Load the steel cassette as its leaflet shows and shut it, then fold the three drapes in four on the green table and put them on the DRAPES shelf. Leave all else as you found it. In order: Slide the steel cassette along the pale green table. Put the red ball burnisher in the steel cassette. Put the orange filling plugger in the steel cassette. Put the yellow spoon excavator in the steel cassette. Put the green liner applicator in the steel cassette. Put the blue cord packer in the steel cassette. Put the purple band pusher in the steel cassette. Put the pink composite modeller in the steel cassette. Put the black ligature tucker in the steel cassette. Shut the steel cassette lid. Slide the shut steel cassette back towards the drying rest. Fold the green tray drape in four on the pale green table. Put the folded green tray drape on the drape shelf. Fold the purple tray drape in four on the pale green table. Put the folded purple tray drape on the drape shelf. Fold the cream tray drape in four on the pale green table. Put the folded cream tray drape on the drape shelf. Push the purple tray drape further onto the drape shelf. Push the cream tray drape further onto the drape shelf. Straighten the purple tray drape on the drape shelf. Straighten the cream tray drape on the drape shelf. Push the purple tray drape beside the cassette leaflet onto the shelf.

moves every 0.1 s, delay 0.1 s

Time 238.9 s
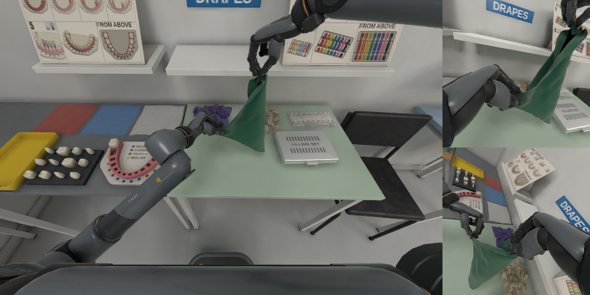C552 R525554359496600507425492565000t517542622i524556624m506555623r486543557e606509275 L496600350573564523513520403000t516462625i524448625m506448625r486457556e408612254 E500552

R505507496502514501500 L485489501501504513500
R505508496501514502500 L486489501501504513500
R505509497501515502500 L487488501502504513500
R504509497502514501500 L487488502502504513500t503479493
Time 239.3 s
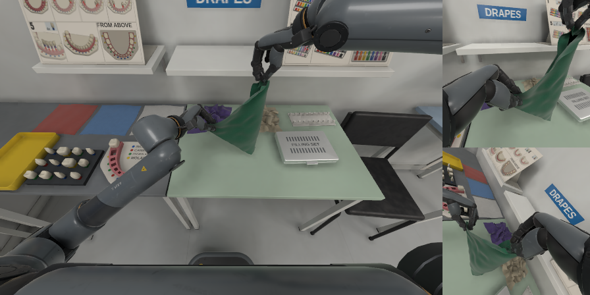C552 R527557358496599511440489580000t517542622i524556624m506555623r486543557e609509270 L490596351561577521504523403000t515462624i524448625m506448625r486457556e400604262 E500552

R503509496502514501500 L487487502501504513500
R503510496501514501500 L488487501501503513500
R502511496501514501500 L489487501501503513500
R502511496501514502500 L489487501501504513500
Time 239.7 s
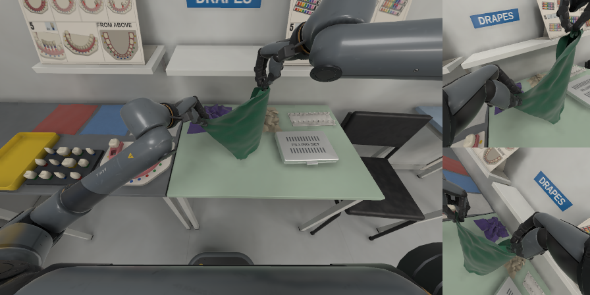C552 R529561357497599514459486590000t517542622i524556624m506555623r486543557e610510269 L483591351546587520494525403000t515462625i524448625m506448625r486457556e395596268 E500552

R502510496502514502500 L489486502501504513500
R501511496502515501500e497499504 L490486502501504513500
R500512496501515501500e495497507 L491486501501504513500
R499512496501514501500t502510496 L491485501502503513500
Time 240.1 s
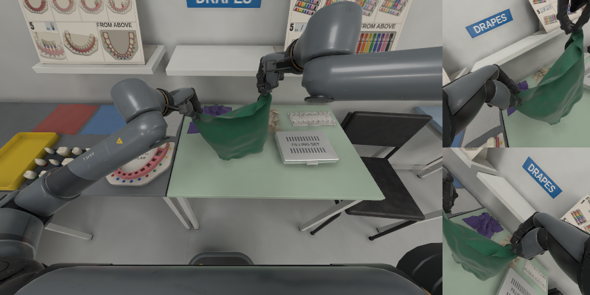C552 R530566355498598517480483597000t517542622i524555624m506555623r486543557e610511270 L478585352529594519483525405000t515461624i524448625m506447625r486457556e392587275 E500552

R499513496501514501500 L492485502502503513500
R499513496501514501500 L493486502501504513500
R499511497501512501500 L494487502501503511500
R498509497501510501500 L495488501501502509500
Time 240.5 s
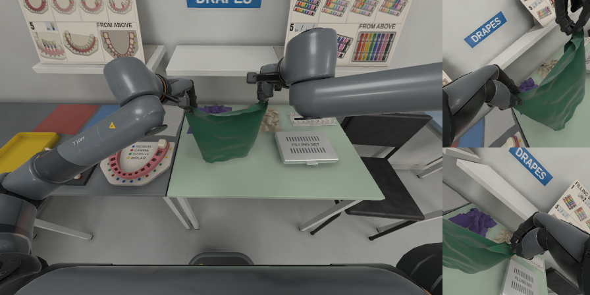C552 R530571354499598519502481598000t517542622i524555624m506555623r486543557e608511275 L474579353512597520474523406000t515462625i524448625m506447625r486457556e391579281 E500552

R498507498501508500500 L497491501500502507500
R499505498501505500500 L498494501500502505500
hold
R500500499500501500500 L500499500500500501500
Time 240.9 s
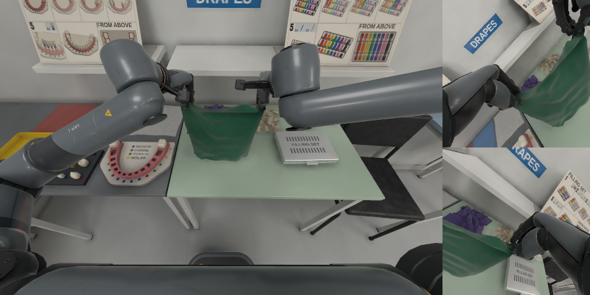C552 R529574353501598521514479597000t517542622i524555624m506554623r486543557e605511278 L472575353502598521469521407000t514461624i524448625m506447626r486457556e391574284 E500552

R500500500
hold
R500500500
hold
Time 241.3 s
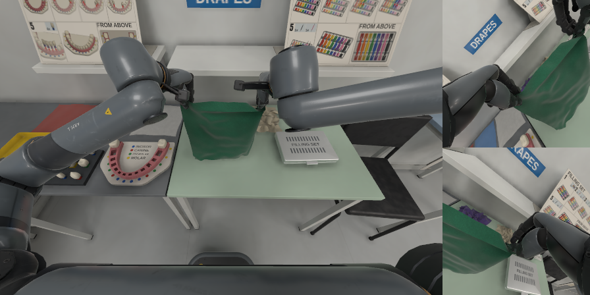C552 R529575353501598521515479597000t517542622i524555624m506554623r486543557e605511279 L472574353501598521468520407000t514461624i524448625m506447626r486457556e391574285 E500552

hold
L500500499
hold
hold
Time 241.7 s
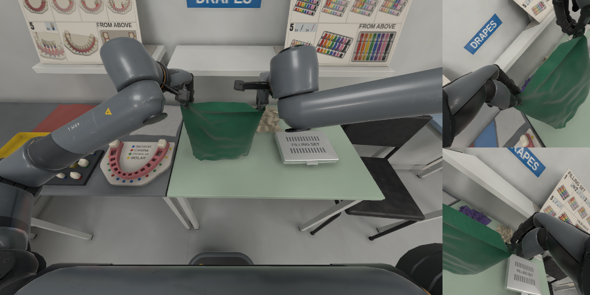C552 R529575353501598521515479597000t517542622i524555624m506554623r486543557e605511279 L472574353501598521468520407000t514461624i524448625m506447626r486457556e391574284 E500552

hold
hold
L500500500
hold
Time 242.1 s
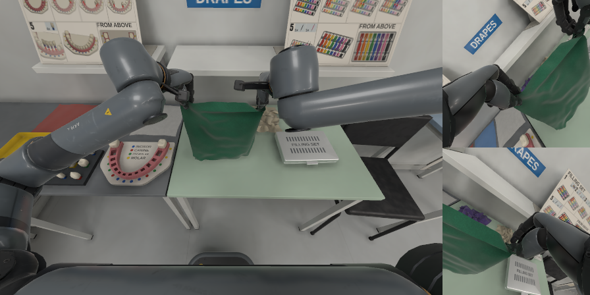C552 R529575353501598521515479597000t517542622i524555624m506554623r486543557e605511279 L472574353501598521468520407000t514461624i524448625m506447626r486457556e391574284 E500552

hold
hold
hold
hold
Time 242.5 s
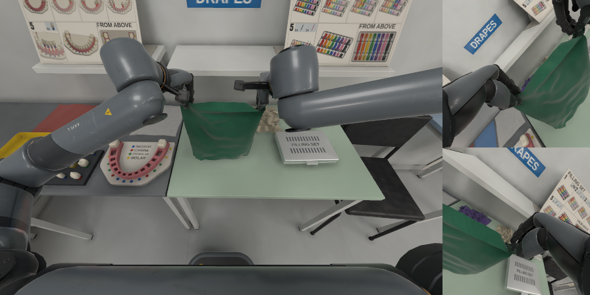C552 R529575353501598521515479597000t517542622i524555624m506554623r486543557e605511279 L472574353501598521468520407000t514461624i524448625m506447626r486457556e391574284 E500552

hold
hold
hold
hold
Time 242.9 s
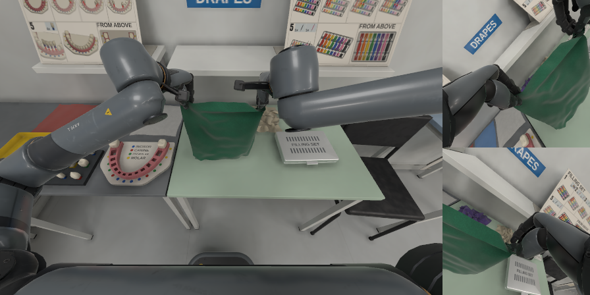C552 R529575353501598521515479597000t517542622i524555624m506554623r486543557e605511279 L472574353501598521468520407000t514461624i524448625m506447626r486457556e391574284 E500552

hold
hold
hold
hold
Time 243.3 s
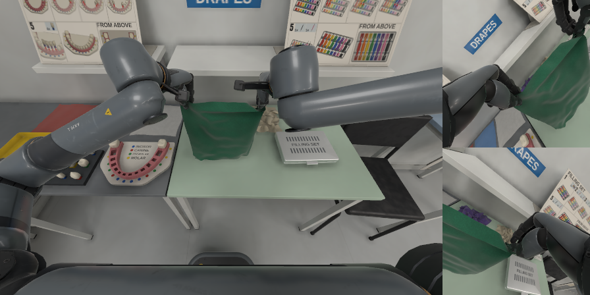C552 R529575353501598521515479597000t517542622i524555624m506554623r486543557e605511279 L472574353501598521468520407000t514461624i524448625m506447626r486457556e391574284 E500552

hold
hold
hold
hold
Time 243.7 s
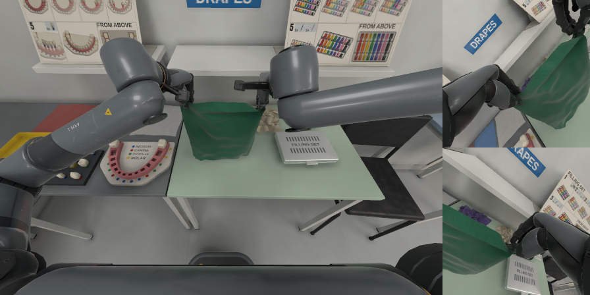C552 R529575353501598521515479597000t517542622i524555624m506554623r486543557e605511279 L472574353501598521468520407000t514461624i524448625m506447626r486457556e391574284 E500552

hold
hold
hold
hold
hold
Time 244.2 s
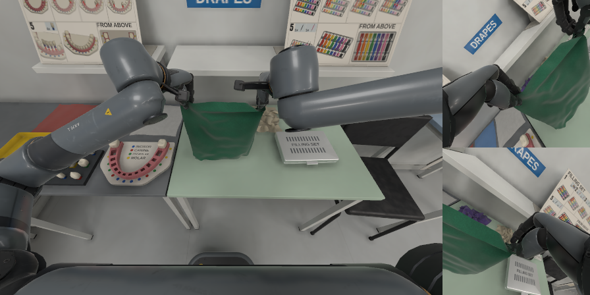C552 R529575353501598521515479597000t517542622i524555624m506554623r486543557e605511279 L472574353501598521468520407000t514461624i524448625m506447626r486457556e391574284 E500552

hold
hold
hold
hold
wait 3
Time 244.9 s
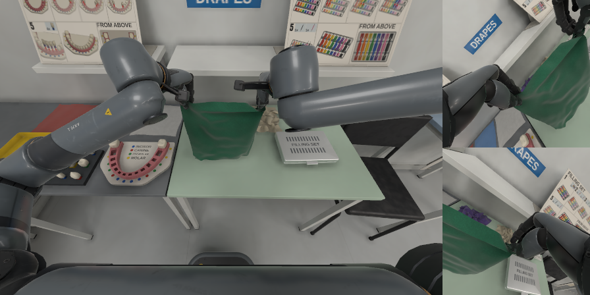C552 R529575353501598521515479597000t517542622i524555624m506554623r486543557e605511279 L472574353501598521468520407000t514461624i524448625m506447626r486457556e391574284 E500552

hold
hold
hold
hold
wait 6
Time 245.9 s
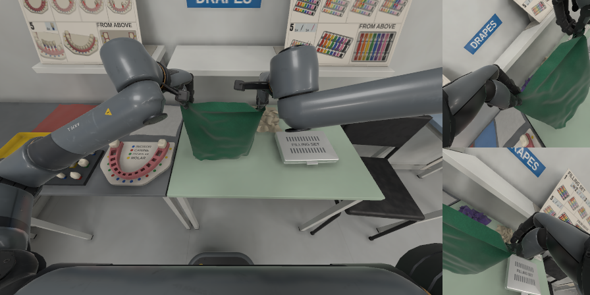C552 R529575353501598521515479597000t517542622i524555624m506554623r486543557e605511279 L472574353501598521468520407000t514461624i524448625m506447626r486457556e391574284 E500552

hold
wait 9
R502501503500502500500 L502501503500501500500
R504502507500503501500 L504502507501502500500
R506503512501505501500 L506502512501503501500
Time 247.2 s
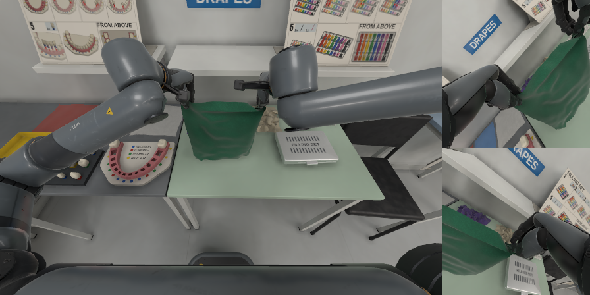C552 R530575354501598521517479596000t517542622i524555624m506554623r486543557e605511279 L473575354501598521468520408000t514461624i524448625m506447626r486457556e391574285 E500552

R508503515502507501500e496499505 L508503515502504501500
R511504519502509502500e495500506 L510504519502506501500e506497508
R512505522502510503500e495502508 L511505523502507501500
R513505523502510502500 L512505524502506501500
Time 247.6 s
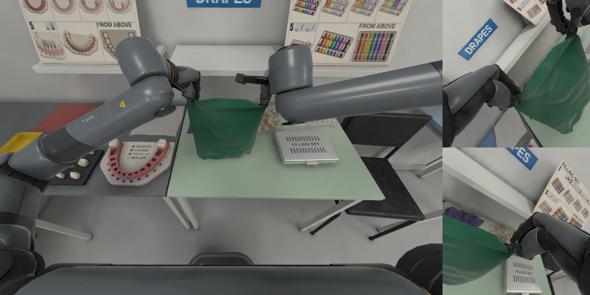C552 R534576361501597523528478593000t517542622i524555624m506554623r486543557e603511281 L476576362501597523461522411000t514461624i524448625m506447626r486457556e394573288 E500552

R513505524502510502500 L513505524503506502500
R513505524503511503500 L512505523503507502500
R513505524503511503500 L512504524502507501500
R513505523502511502500 L512505524502507501500
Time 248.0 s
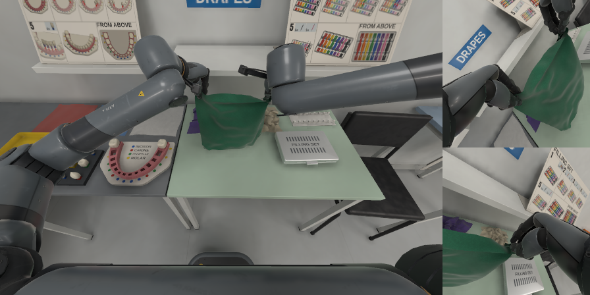C552 R539579372500597526544476587000t517542622i524555624m506554623r486543557e601513286 L481579372501597526451523416000t514461624i524448625m506447626r486457556e399573293 E500552

R513505523502511502500e490503511 L512505524503506501500
R513506524503511502500e490503511 L512506523503506501500
R512507523503510502500e490505512 L511507523502506501500
R509511521502509502500 L507511521502506501500
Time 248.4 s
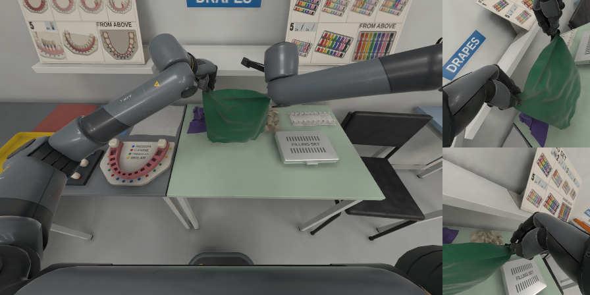C552 R545581382502596529558476578000t517542622i524555624m506554623r486543557e597515291 L487581383501596529443524422000t514461624i524448625m506447626r486457556e405572298 E500552

R505516518502508502500 L503517518502505501500
R497521511501505501500 L496521511
R489522504501502500500 L489522504501501500500
R484520498 L483520497
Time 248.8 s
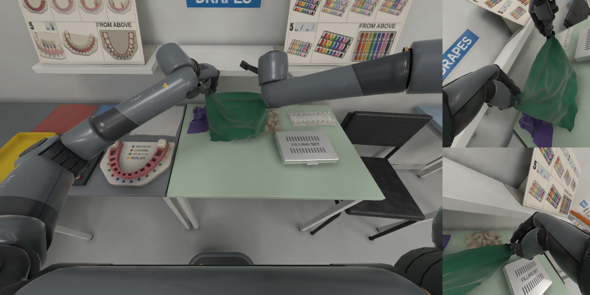C552 R545589389502595530566476571000t517542622i524555624m506554623r486543557e592519296 L487589389502595530438525425000t514461624i524448625m506447626r486457556e408574299 E500552

R481517493e487505510 L480517493
R478514490 L478514491
R478512489 L478512490
R481510490 L481510490
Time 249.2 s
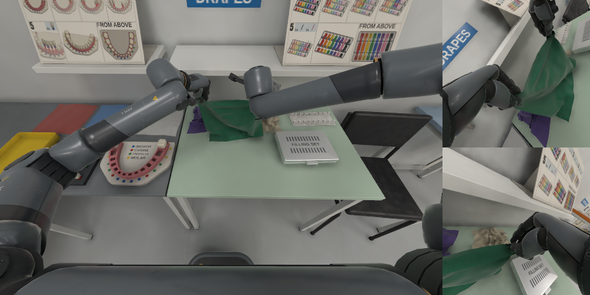C552 R537596386502595531566475571000t517542622i524555624m506554623r486543557e587522301 L478596387502595531438526426000t514461624i524448625m506447626r486457556e402577293 E500552

R484508492 L484508492
R488506494 L488506494
R492504496 L492504496
R496502498 L495502498
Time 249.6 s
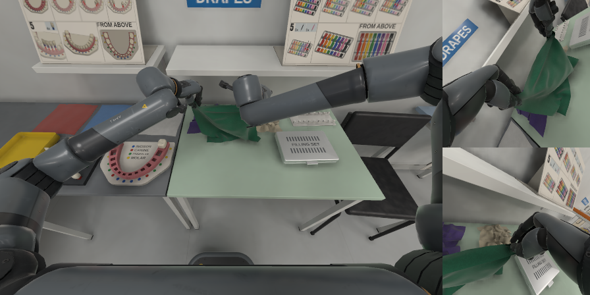C552 R530600383502595531566476571000t517542622i524555624m506554623r486543557e583524304 L472599384502595531438526426000t514461624i524448625m506447626r486457556e396578287 E500552

hold
hold
hold
R500499500
hold
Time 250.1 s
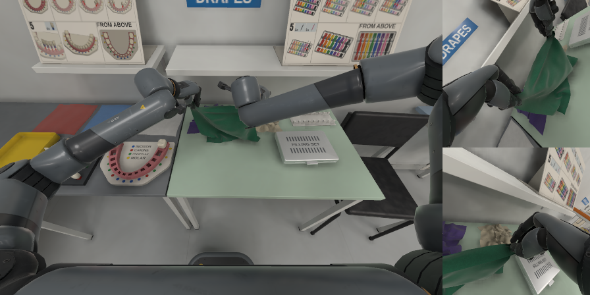C552 R530600383502595531566476571000t517542622i524555624m506554623r486543557e582525304 L471600383502595531438525426000t514461624i524448625m506447626r486457556e395578286 E500552

hold
R500499500
hold
hold
hold
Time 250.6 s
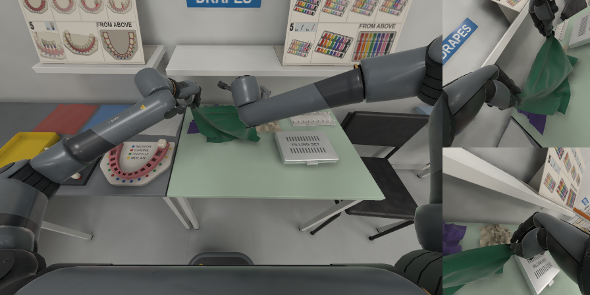C552 R530600383502595531566476571000t517542622i524555624m506554623r486543557e582524304 L471600383501595531438525426000t514461624i524448625m506447626r486457556e395578286 E500552

hold
hold
hold
hold
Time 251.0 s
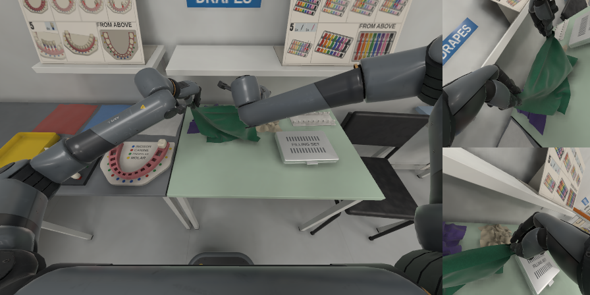C552 R530600383502595531566476571000t517542622i524555624m506554623r486543557e583524304 L471599383502595531438525426000t514461624i524448625m506447626r486457556e395578286 E500552

hold
hold
hold
hold
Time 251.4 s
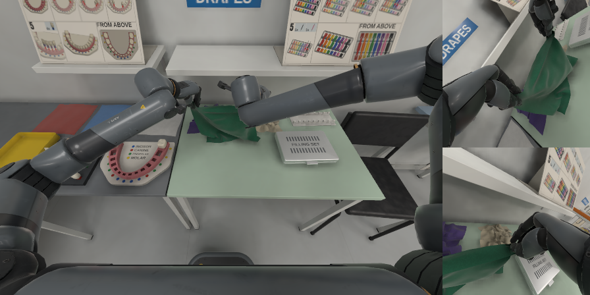C552 R530600383502595531566476571000t517542622i524555624m506554623r486543557e583524304 L471600383502595531438525426000t514461624i524448625m506447626r486457556e395578287 E500552

hold
hold
hold
hold
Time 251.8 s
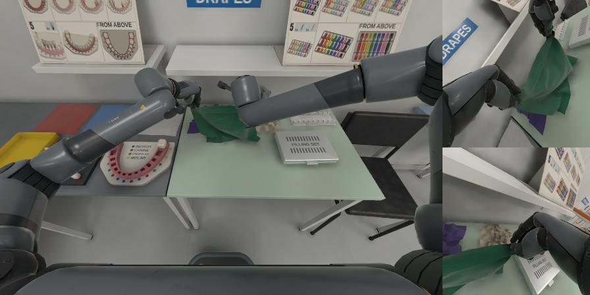C552 R530600383502595531566476571000t517542622i524555624m506554623r486543557e583524304 L471600383502595531438525426000t514461624i524448625m506447626r486457556e395578287 E500552

hold
hold
hold
hold
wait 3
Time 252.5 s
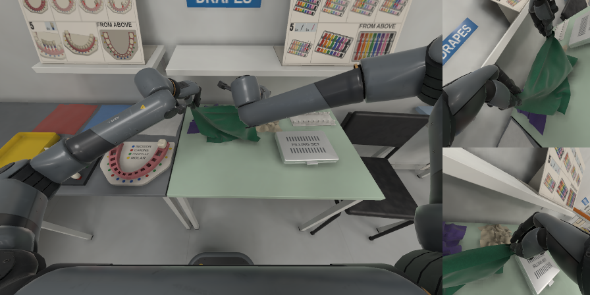C552 R530600383502595531566476571000t517542622i524555624m506554623r486543557e583524304 L471600383502595531438525426000t514461624i524448625m506447626r486457556e395578287 E500552

hold
hold
hold
hold
hold
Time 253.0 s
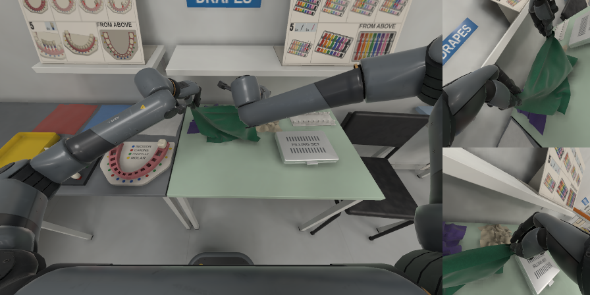C552 R530600383502595531566476571000t517542622i524555624m506554623r486543557e583524304 L471600383502595531438525426000t514461624i524448625m506447626r486457556e395578286 E500552

hold
hold
hold
hold
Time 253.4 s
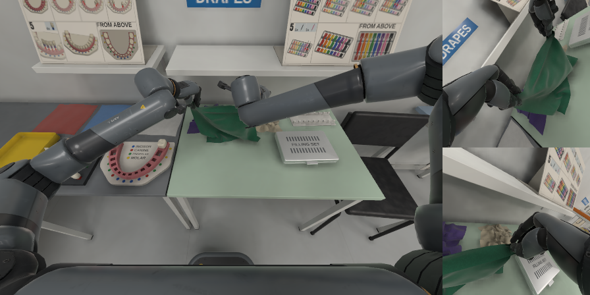C552 R530600383502595531566476571000t517542622i524555624m506554623r486543557e583524304 L471600383502595531438525426000t514461624i524448625m506447626r486457556e395578287 E500552

hold
hold
hold
hold
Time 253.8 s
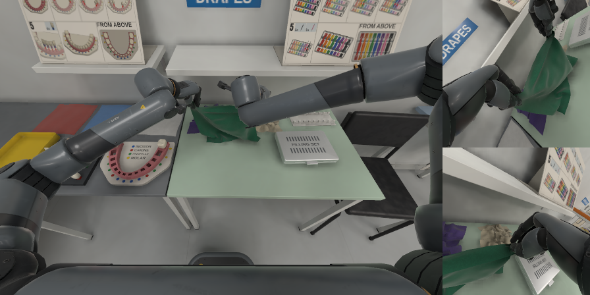C552 R530600383502595531566476571000t517542622i524555624m506554623r486543557e583524304 L471600383502595531438525426000t514461624i524448625m506447626r486457556e395578287 E500552

hold
hold
hold
R502499496499500500500 L502500496500500499500
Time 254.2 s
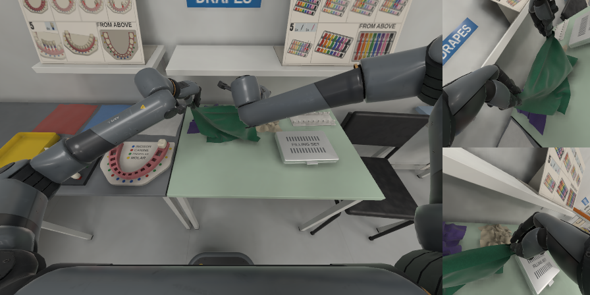C552 R530600383502595531566476571000t517542622i524555624m506554623r486543557e583524304 L471600383502595531438525426000t514461624i524448625m506447626r486457556e395578287 E500552

R504498491498499500500 L504499491500499499500
R505497486497498500500e509492493 L505497486500497499500
R507497482496497500500e510490491 L507497481500496499500
R510496477495496500500 L509496476500496499500
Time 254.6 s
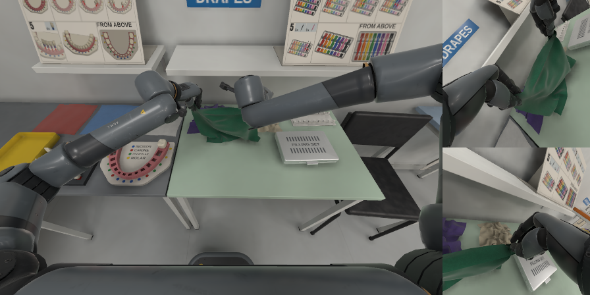C552 R531599378502596527564478573000t517542622i524555624m506554623r486543557e585523302 L473599379502595531441526424000t514461624i524448625m506447626r486457556e395579285 E500552

R511497474494496499500 L510497473499495498500
R510500472494496499500 L510499472499495498500
R508504471495497499500 L509504471500496499500
R505509472496498500500 L506510472e495507487
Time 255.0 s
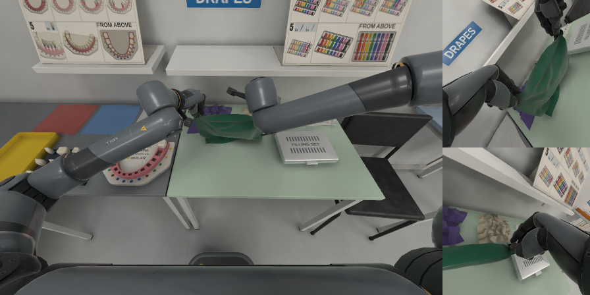C552 R536598367501598520559483579000t517542622i524556624m506554623r486543557e592520297 L477598367502595531447527420000t514461624i524448625m506447626r486457556e394583281 E500552

R503514474i499494498 L503514474499499500500
R501517475e504503498 L500517475
R500519476 L500519476500500500500
R499518476 L500519476
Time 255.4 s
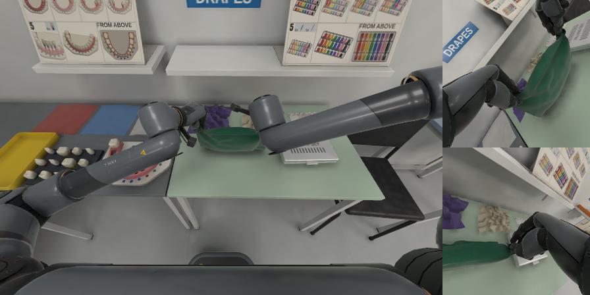C552 R537605355501598518559485580000t517542622i524555624m506554623r486543557e597521294 L478605356502595531448527419000t514461624i524448625m506447626r486457556e391587275 E500552

R500519475499500500500 L499519476
R500519475 L500519476
R500519475e500508503 L500519476
R499520476e498512505 L500519476
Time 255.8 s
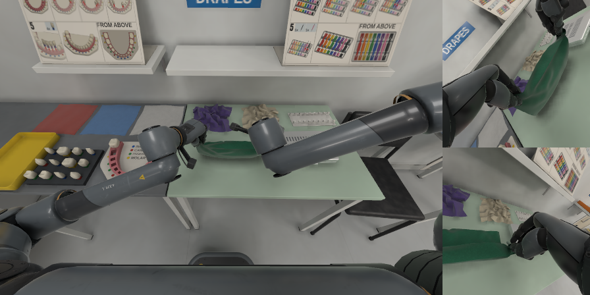C552 R537613345501599517558486580000t517542622i524555624m506554623r486543557e598525295 L478613345502595531448528419000t514461624i524448625m506447626r486457556e389591265 E500552

R499520477e505523503 L499520476
R499521478e509532501 L499521478
R500523479e505530502 L500523479
R500524480e500526503 L500524482
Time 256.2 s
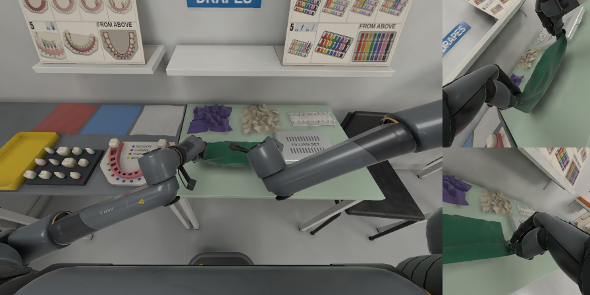C552 R536622335501599517559486580000t517542622i524555624m506554623r486543557e600534296 L478622335502595531448528419000t514461624i524448625m506447626r486457556e388594256 E500552

R499525481e500528502 L499525483
R499525482e502532501 L498525483500500499500
R499525483e502533498 L498525483
R499526482e500534497 L499526483
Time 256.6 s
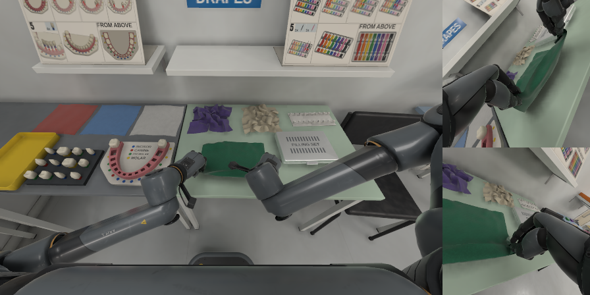C552 R536634327501599517559486580000t517542622i524555624m506554623r486543557e600547296 L477634327503595531448528419000t514461624i524448625m506447626r486457556e388597246 E500552

R499525483e502533494 L499525483
R499521486e501525495 L499522485
R500519487 L499519487
R500514490 L499514491
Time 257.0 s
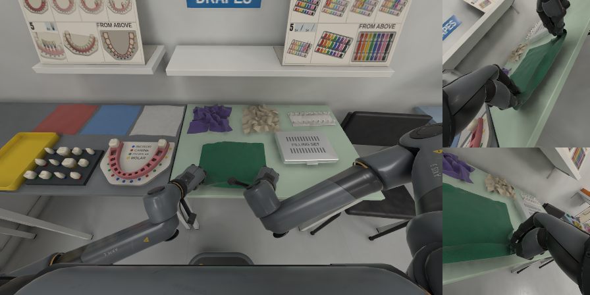C552 R535643320501599517559486580000t517542622i524555624m506554623r486543557e601559295 L477644320503595531447528420000t514461624i524448625m506447626r486457556e388599237 E500552

R500509494e500510497 L499509494
R500505497e501507497 L500505497
Re501504498
hold
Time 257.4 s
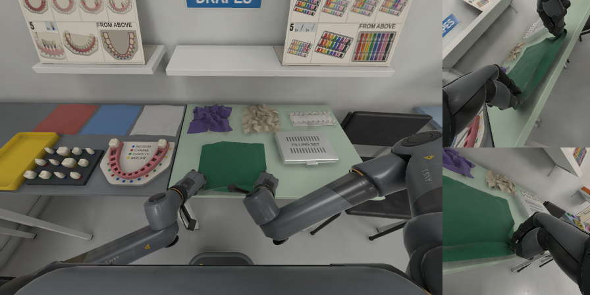C552 R536647318501599517559486580000t517542622i524555624m506554623r486543557e601564294 L477647318503595531447528420000t514461624i524448625m506447626r486457556e389599233 E500552

hold
hold
hold
R500500500
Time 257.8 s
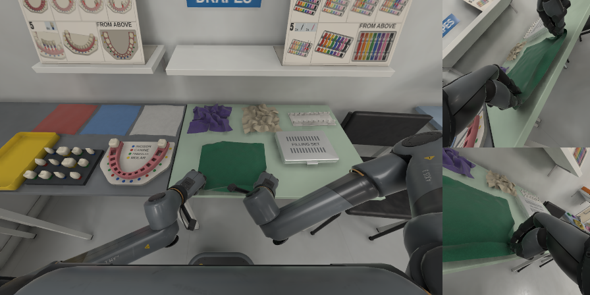C552 R536647318501599517559486580000t517542622i524555624m506554623r486543557e601564294 L477647318503595531447528420000t514461624i524448625m506447626r486457556e389599233 E500552

hold
hold
hold
hold
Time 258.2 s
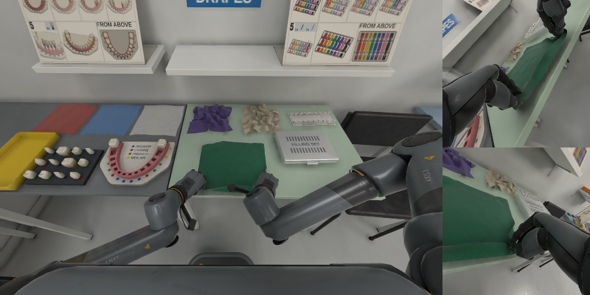C552 R535647318501599517559486580000t517542622i524555624m506554623r486543557e601564294 L477647318503595531447528420000t514461624i524448625m506447626r486457556e389599233 E500552

hold
hold
hold
hold
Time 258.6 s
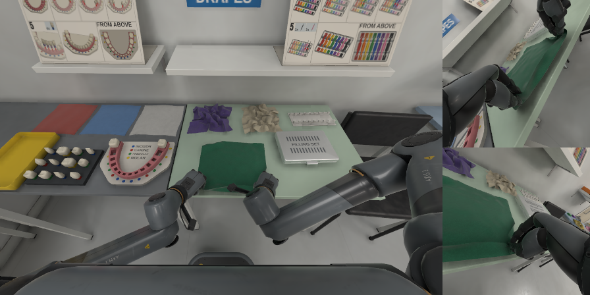C552 R535647318501599517559486580000t517542622i524555624m506554623r486543557e601564294 L477647318503595531447528420000t514461624i524448625m506447626r486457556e389599233 E500552

hold
hold
hold
hold
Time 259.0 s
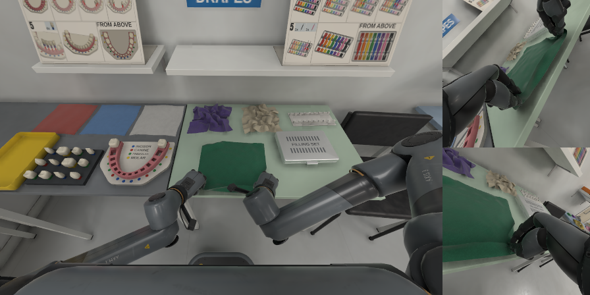C552 R535647318501599517559486580000t517542622i524555624m506554623r486543557e601564294 L477647318503595531447528420000t514461624i524448625m506447626r486457556e389599233 E500552

hold
hold
hold
hold
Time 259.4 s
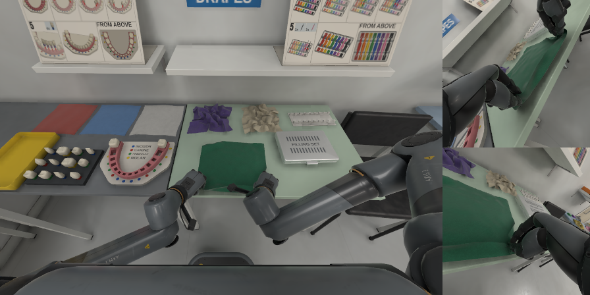C552 R535647318501599517559486580000t517542622i524555624m506554623r486543557e601564294 L477647318503595531447528420000t514461624i524448625m506447626r486457556e389599233 E500552

hold
hold
hold
hold
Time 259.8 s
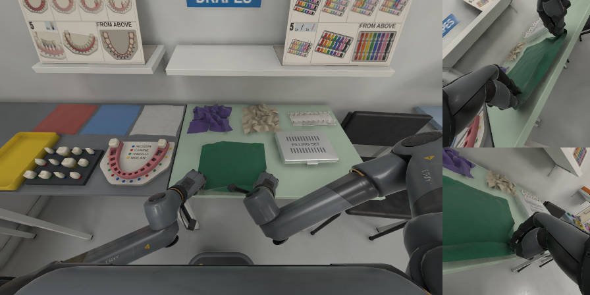C552 R535647318501599517559486580000t517542622i524555624m506554623r486543557e601564294 L477647318503595531447528420000t514461624i524448625m506447626r486457556e389599233 E500552

hold
hold
hold
hold
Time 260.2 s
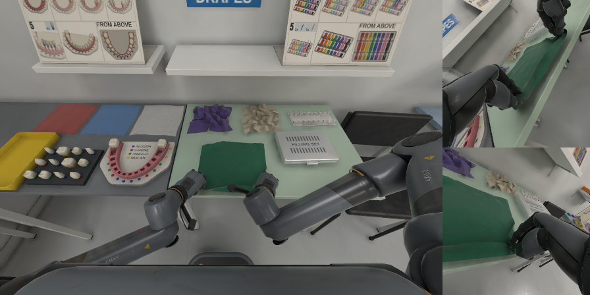C552 R535647318501599517559486580000t517542622i524555624m506554623r486543557e601564294 L477647318503595531447528420000t514461624i524448625m506447626r486457556e389599233 E500552

hold
hold
hold
hold
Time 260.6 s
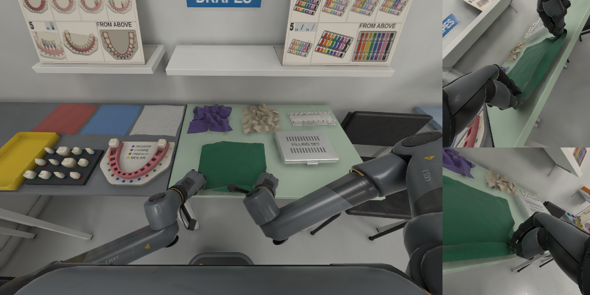C552 R535647318501599517559486580000t517542622i524555624m506554623r486543557e601564294 L477647318503595531447528420000t514461624i524448625m506447626r486457556e389599233 E500552

hold
hold
hold
hold
